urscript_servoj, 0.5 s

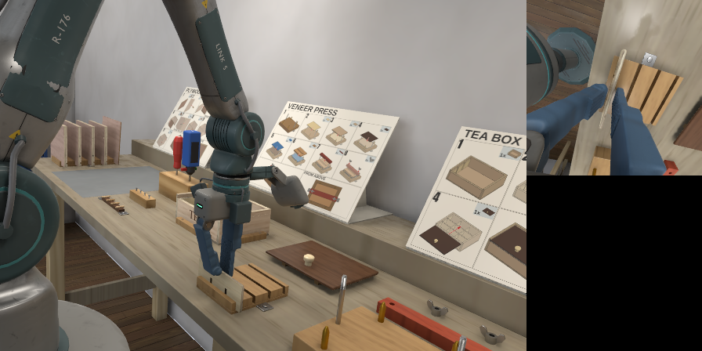R joints 35 17 132 0 31 100, 342 -221 59, 0 1 -100, 70 -72 -1, 13. Torso joints 168. Base. Camera -380 -326 398, 97 7 -22, 9 -99 9
servoj([0.6185, 0.2971, 2.3087, 0.0063, 0.5404, 1.7437])
rq_move(218)
set_torso([0.168])
set_base([0.000, 0.000, 0.0000])

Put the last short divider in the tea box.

servoj([0.6170, 0.3409, 2.3299, 0.0074, 0.4729, 1.7440])
set_base([0.000, 0.000, 0.0001])
